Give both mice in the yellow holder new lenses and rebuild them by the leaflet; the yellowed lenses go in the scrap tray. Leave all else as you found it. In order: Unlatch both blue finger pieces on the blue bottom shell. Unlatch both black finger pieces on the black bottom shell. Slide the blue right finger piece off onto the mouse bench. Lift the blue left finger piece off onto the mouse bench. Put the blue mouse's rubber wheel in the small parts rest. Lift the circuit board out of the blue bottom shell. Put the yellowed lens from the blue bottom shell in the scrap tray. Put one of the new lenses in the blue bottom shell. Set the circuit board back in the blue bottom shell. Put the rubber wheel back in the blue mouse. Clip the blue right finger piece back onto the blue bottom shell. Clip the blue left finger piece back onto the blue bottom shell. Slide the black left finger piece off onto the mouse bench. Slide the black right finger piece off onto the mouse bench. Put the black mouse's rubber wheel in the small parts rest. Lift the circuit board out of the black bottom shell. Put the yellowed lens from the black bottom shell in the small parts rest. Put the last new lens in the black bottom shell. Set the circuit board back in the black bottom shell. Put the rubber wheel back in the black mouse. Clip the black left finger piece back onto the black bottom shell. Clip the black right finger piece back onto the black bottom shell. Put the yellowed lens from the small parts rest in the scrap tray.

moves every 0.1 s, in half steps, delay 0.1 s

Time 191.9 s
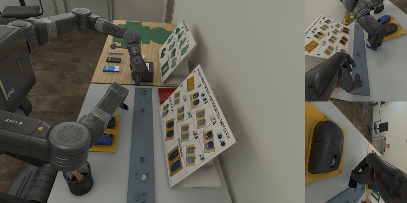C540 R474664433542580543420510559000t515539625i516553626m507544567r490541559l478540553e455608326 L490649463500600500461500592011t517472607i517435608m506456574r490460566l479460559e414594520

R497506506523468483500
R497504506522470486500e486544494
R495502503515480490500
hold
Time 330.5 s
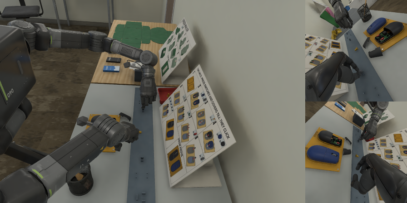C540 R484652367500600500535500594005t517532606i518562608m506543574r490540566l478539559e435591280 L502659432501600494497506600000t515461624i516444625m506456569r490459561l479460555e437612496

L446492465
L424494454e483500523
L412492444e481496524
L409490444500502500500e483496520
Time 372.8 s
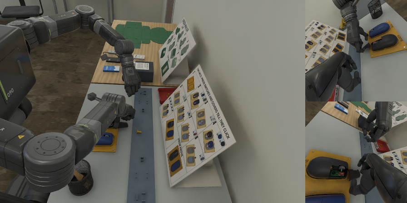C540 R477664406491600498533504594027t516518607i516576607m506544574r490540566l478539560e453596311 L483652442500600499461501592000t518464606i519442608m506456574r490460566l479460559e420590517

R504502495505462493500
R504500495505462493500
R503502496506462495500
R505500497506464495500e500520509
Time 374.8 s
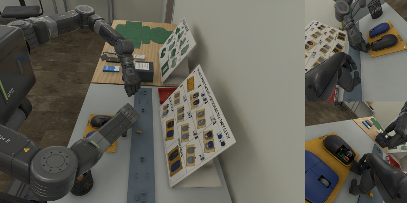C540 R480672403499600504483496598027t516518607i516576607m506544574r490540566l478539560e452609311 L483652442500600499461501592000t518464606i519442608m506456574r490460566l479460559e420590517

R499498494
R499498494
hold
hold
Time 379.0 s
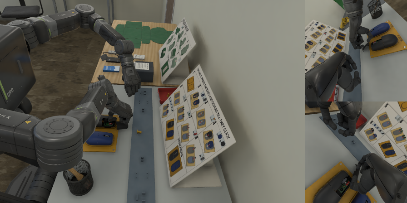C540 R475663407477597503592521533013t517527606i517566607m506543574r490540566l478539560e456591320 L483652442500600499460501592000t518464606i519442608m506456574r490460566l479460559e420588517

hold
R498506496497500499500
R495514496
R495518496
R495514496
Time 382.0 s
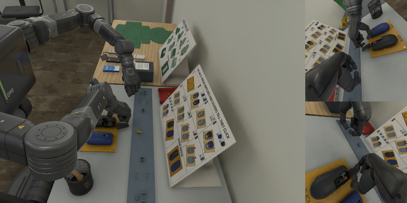C540 R473661404483599498577514562009t518530607i518564608m506543574r490540566l479539559e454589313 L483652441500600499461501592000t518464606i519442608m506456574r490460566l479460559e420588517

R493492490504458491500
R493494490504458491500
R493494490505460493500
R493494490505460493500
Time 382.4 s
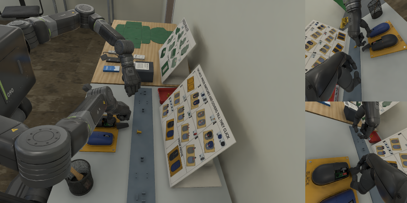C540 R473660403489599497560509580009t518530607i518564608m506543574r490540566l479539559e453588309 L483652442500600499461501592000t518464606i519442608m506456574r490460566l479460559e420588517

R493492490505460493500
R493492490504460491500
R493494490504460491500
R493494490504460491500
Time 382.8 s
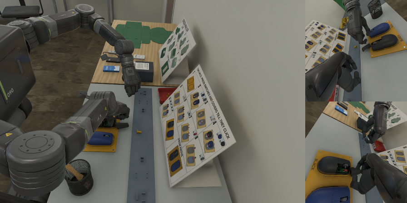C540 R472659401496600498536503593009t518530607i518564608m506543574r490540566l479539559e452588305 L483652442500600499461501592000t518464606i519442608m506456574r490460566l479460559e420588517

R494494492503466494500e496500493
R496494493503476496500
R497496495501486497500
hold
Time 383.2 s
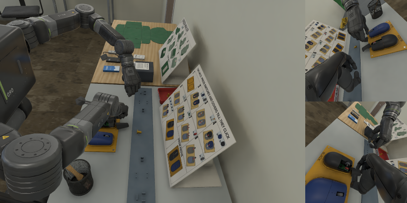C540 R471658400500600500517500599009t518530607i518564608m506543574r490540566l479539559e451588303 L483652442500600499460501592000t518464606i519442608m506456574r490460566l479460559e420588517

R497498499500498500500
hold
hold
Ri499500500
Rt512506502i499508504m500500506r500500501
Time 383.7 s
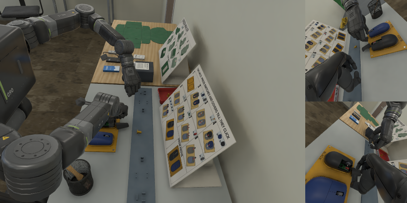C540 R471658400500600500515500599009t518530607i518564608m506543574r490540566l479539559e451588303 L483652442500600499460501592000t518464606i519442608m506456574r490460566l479460559e420588517

Rt535522499i499535510m499510531r499500517l501498505
Rt545540488i501559502m497553550r496527548l497507528
Rt534552475i508564486m498597528r492578546l487542544
Rt506553468i508542480m500596493r494597514l477575524
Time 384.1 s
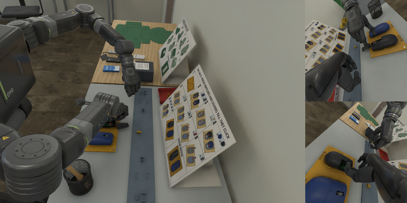C540 R471658400500600500515500599020t560558603i517613616m504574622r488551604l481541579e451588303 L483652441500600499461501592000t518464606i519442608m506456574r490460566l479460559e420588517

Rt491536476i508518486r496574483l484571498
Rt493515487i503503497m501511492r500523488l494533490
Rt496500501i498489510m500492506r500503497l499510493
Rt497486511i491460526m499454520r501475514l501495504
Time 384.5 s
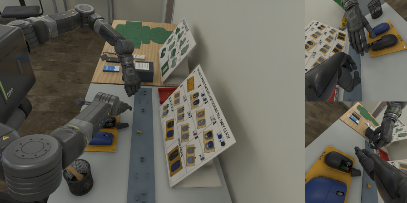C540 R471658400500600500515500599028t561602573i526641600m505648608r483637605l458614594e451588303 L483652442500600499461501592000t518464606i519442608m506456574r490460566l479460559e420588517

Rt487472515i491430526m500413500r504433510l507463511
Rt476461509i496421512m501413467r507410476l516430492
Rt469458496i500448500m502446454r506434450l516436466
Rt477470493m501483470r504473457l504465460
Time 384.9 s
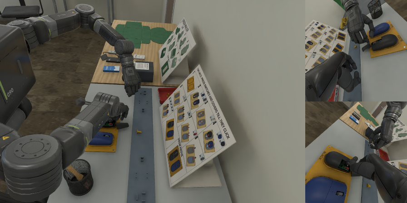C540 R471658400500600500515500599000t536562587i517555626m505547589r489544588l472546586e451588303 L483652442500600499461501592000t518464606i519442608m506456574r490460566l479460559e420588517

Rt486484494i500496499m501497490r501496482l504493476
Rt494496496i500497499m501499494r500499494l504500491
R499502498t497497498i500498500m500500495r500500496l502500496
R498516496i500498500m500500496
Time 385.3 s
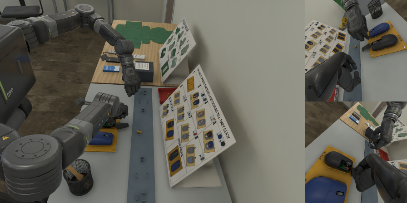C540 R471658400500600500515500599000t522546580i517549625m506544576r490540568l477539561e451588303 L483652442500600499461501592000t518464606i519442608m506456574r490460566l479460559e420588517

R498530496i500499500
R498534496l500500499
R498530496
R501522497
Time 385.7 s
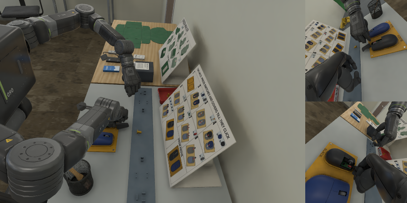C540 R471664399500600500515500599000t521544580i517548625m506544574r490540567l478539560e451592303 L483652442500600499460501592000t518464606i519442608m506456574r490460566l479460559e420588517

R502514499
R504506500
R506500499
R507498501
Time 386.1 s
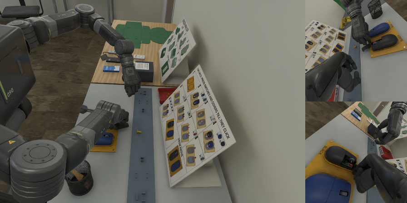C540 R472667400500600500515500599000t521544580i517548625m506544574r490540567l478539560e451593304 L483652442500600499461501592000t518464606i519442608m506456574r490460566l479460559e420588517

R507498501
R506498499
R506496499
R499490498
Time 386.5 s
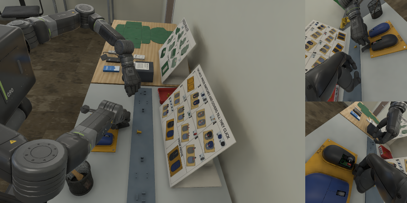C540 R474667400500600500515500599000t521544580i517548625m506544574r490540567l478539560e451594305 L483652442500600499461501592000t518464606i519442608m506456574r490460566l479460559e420588517

R495482498
R492470497e499478494
R495464498
R497472499
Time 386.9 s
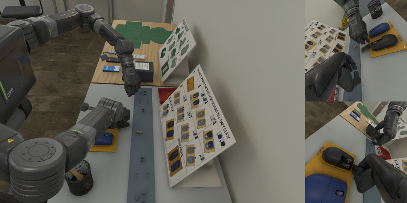C540 R473663400500600500515500599000t521544580i517548625m506544574r490540567l478539560e451592304 L483652441500600499461501592000t518464606i519442608m506456574r490460566l479460559e420588517

hold
hold
hold
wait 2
R493508504
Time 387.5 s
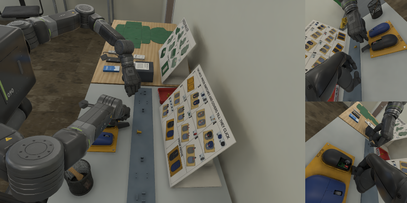C540 R473660400500600500515500599000t521544580i517548625m506544574r490540567l478539560e451590304 L483652442500600499461501592000t518464606i519442608m506456574r490460566l479460559e420589517

R489518510502500499500
R489522510
R494518505
R500510500
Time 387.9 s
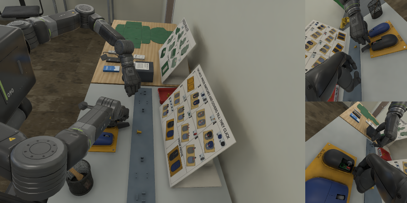C540 R472664402500600501515499599000t521544580i517548625m506544574r490540567l478539560e452592305 L483652442500600499461501592000t518464606i519442608m506456574r490460566l479460559e420589517

R502506499
R504500500
R504500500
R506498499
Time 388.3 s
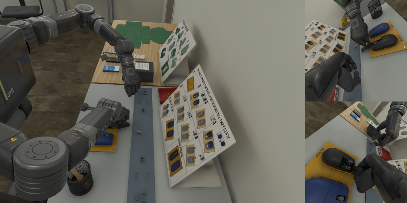C540 R473665402500600501515499599000t521544580i517548625m506544574r490540567l478539560e452593306 L483652442500600499461501592000t518464606i519442608m506456574r490460566l479460559e420589517

R506498499
hold
hold
R499498498
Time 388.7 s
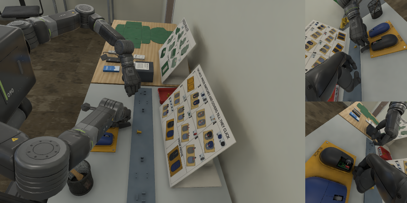C540 R474665402500600501515499599000t521544580i517548625m506544574r490540567l478539560e452593306 L483652442500600499461501592000t518464606i519442608m506456574r490460566l479460559e420589517

hold
R496492497
R492484497
R493472499
R495466498
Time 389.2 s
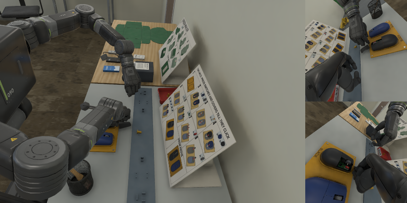C540 R473663402500600501515499599000t521544580i517548625m506544574r490540567l478539560e452592305 L483652442500600499461501592000t518464606i519442608m506456574r490460566l479460559e420589517

R497474499
hold
hold
hold
R514500518e509498522
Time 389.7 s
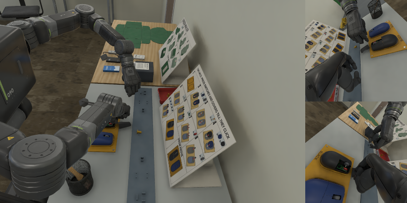C540 R473660402500600501515499599000t521544580i517548625m506544574r490540567l478539560e452590305 L483652442500600499460501592000t518464606i519442608m506456574r490460566l479460559e420589517

R530502536e517502545
R538506548
R537512544498502501500
R523524531
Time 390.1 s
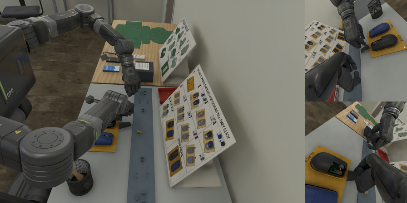C540 R479661409500600500515500599000t521544580i517548625m506544574r490540567l478539560e455592315 L483652442500600499460501592000t518464606i519442608m506456574r490460566l479460559e420588517

R509532513
R500530500
R499520494
R501510493
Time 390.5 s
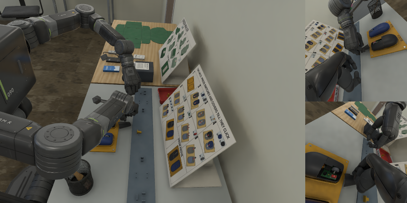C540 R481666412499600500516501599000t521544580i517548625m506544574r490540567l478539560e455595317 L483652442500600499461501592000t518464606i519442608m506456574r490460566l479460559e420588517

R502504490
R500498491
R500496491
R500494491
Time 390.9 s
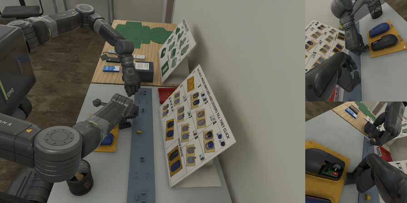C540 R482668411500600500516500599000t521544580i517548625m506544574r490540567l478539560e455596316 L483652442500600499461501592000t518464606i519442608m506456574r490460566l479460559e420588517

R500496491
R500496491
R499496494
hold
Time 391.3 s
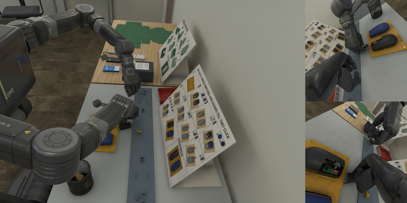C540 R482668409500600500516500599000t521544580i517548625m506544574r490540567l478539560e455596315 L483652442500600499461501592000t518464606i519442608m506456574r490460566l479460559e420588517

R498496496
hold
hold
hold
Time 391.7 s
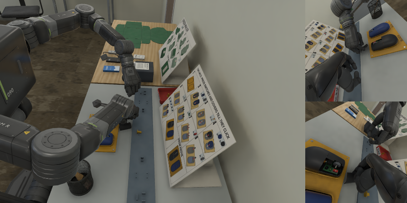C540 R482667409500600500516500599000t521544580i517548625m506544574r490540567l478539560e455596315 L483652442500600499461501592000t518464606i519442608m506456574r490460566l479460559e420588517

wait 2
R496498505
R496496509502498499500
R494490510
R495484507
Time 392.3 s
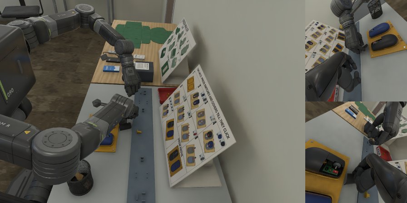C540 R482667410500600500515500599000t521544580i517548625m506544574r490540567l478539560e455596316 L483652442500600499461501592000t518464606i519442608m506456574r490460566l479460559e420588517

R496472502e502478499
R497464495
R499456489
R497456486
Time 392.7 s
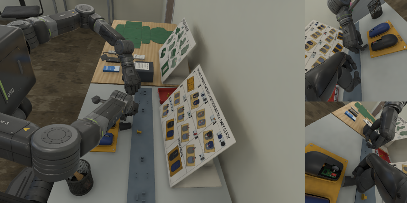C540 R481662410500600500515500599000t521544580i517548625m506544574r490540567l478539560e455592315 L483652442500600499461501592000t518464606i519442608m506456574r490460566l479460559e420589517

R497470490
hold
R499496498
hold
